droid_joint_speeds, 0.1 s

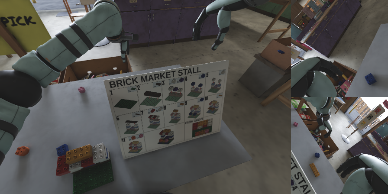R joints 89 68 -27 107 126 -120 73, 522 -200 1121, 0 0 -100, 91 42 0, 52, tips 13 7 104, 18 71 105, 3 71 105. L joints 95 32 -49 70 82 -99 73, 688 42 981, 0 0 -100, -99 15 0, 51, tips 13 -8 104, 18 -71 105, 3 -71 105. Torso joints 163. Base. Camera 205 -9 1271, 64 -6 -77, -7 -100 2

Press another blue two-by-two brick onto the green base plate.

[0.05, 0.00, -0.04, 0.03, 0.02, -0.02, 0.06, 0.36, 0.000, 0.000, 0.000, 0.000, 0.000, 0.000, 0.000, 0.000, 0.000, -0.02, 0.05, 0.01, 0.09, 0.02, -0.02, 0.03, 0.37, 0.000, 0.000, 0.000, 0.000, 0.000, 0.000, 0.000, 0.000, 0.000, 0.000, 0.125, -0.066, -0.20]
